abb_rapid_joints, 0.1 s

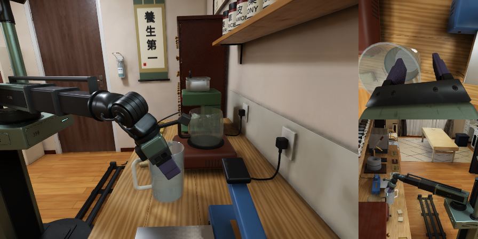R joints 32 143 143 21 -71 130, 713 -348 121, 46 11 -88, 24 -97 0, 61. Torso joints 612. Camera 748 -807 379, -1 96 -28, 100 0 -3
MoveAbsJ [32.5,143.2,143.2,21.1,-71.0,130.2], vmax, fine, tool0;
g_MoveTo 61.0;
Set_torso [612.2];

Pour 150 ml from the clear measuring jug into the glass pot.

Set_torso [613.3];
